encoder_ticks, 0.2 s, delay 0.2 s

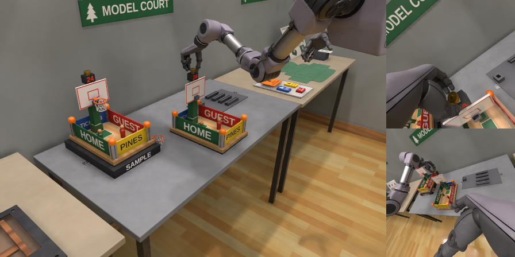R joints 1 50 128 97 -82 44, 349 -212 410, -57 67 -48, 82 38 -43, 96, tips 15 -12 123, 26 105 124, 5 106 125, -16 106 122, -40 102 103. L joints 35 -7 75 -19 -76 22, 660 250 317, 0 -1 -100, -94 -35 1, 34, tips 15 -22 124, 23 -71 125, 5 -71 126, -11 -40 66, -27 -38 59. Torso joints 662. Base. Camera -505 947 753, 75 -45 -49, -51 -86 1
2055,2618,3505,3149,1112,2548,96,15,-12,123,26,105,124,5,106,125,-16,106,122,-40,102,103,2445,1970,2901,1830,1187,2297,34,15,-22,124,23,-71,125,5,-71,126,-11,-40,66,-27,-38,59,662,0,0,2048

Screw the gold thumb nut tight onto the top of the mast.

2054,2619,3505,3149,1113,2548,96,15,-12,123,26,105,124,5,106,125,-16,106,122,-40,102,103,2548,1913,2657,1554,1067,2857,34,15,-22,124,23,-71,125,5,-71,126,-11,-40,65,-27,-38,59,662,0,0,2048
